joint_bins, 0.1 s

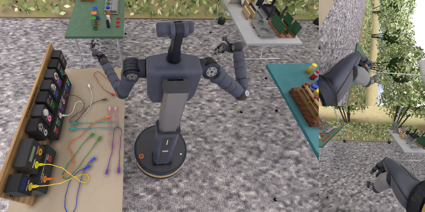R joints -19 51 46 128 74 -80 41, 407 -398 1117, 18 50 -85, 94 -34 0, 13, tips 15 27 124, 16 67 126, 6 43 74, -10 40 66, -22 39 60. L joints 10 14 27 86 21 -4 113, 616 533 1074, 88 -10 46, -30 -87 40, 14, tips 15 -26 124, 15 -67 125, 6 -44 75, -10 -41 66, -22 -39 59. Torso joints 783. Base. Camera -717 177 2057, 56 -9 -82, -8 -100 6

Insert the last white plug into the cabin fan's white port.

128 128 128 128 128 128 128 34 128 128 128 128 128 128 128 128 128 128 128 128 128 128 128 118 129 126 133 126 118 124 36 128 128 128 128 128 128 128 128 128 128 128 128 128 128 128 128 128 128 128
